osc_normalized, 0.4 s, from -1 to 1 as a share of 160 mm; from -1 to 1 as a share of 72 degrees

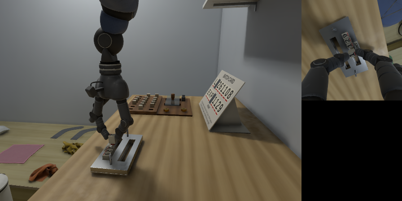R 202 -636 873, 0 2 -100, 41 91 2, 63, tips 0 -17 176, 15 17 178, -15 118 160. Base. Camera -298 -848 1122, 94 18 -27, 19 -98 -1

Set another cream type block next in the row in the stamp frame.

[-0.003, -0.002, -0.063, 0.015, -0.002, -0.002, 0.37, 0.000, 0.000, 0.000, 0.000, 0.000, 0.000, 0.000, 0.000, 0.000, 0.000, 0.000, 0.000]
